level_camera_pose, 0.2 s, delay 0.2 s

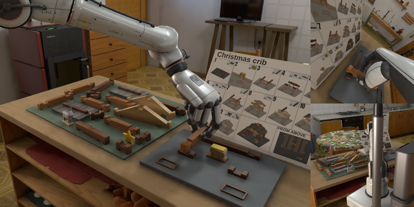R 147 432 807, 1 100 1, 81 0 -59, 16, tips 21 48 176, 34 85 178, 9 85 178, -14 61 80, -31 59 72. Base. Camera 502, 0 39 92, 100 -1 0
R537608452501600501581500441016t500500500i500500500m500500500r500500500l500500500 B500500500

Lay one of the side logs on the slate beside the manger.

R536610452502600498581498441001t501510498i498495498m500495498l501499501
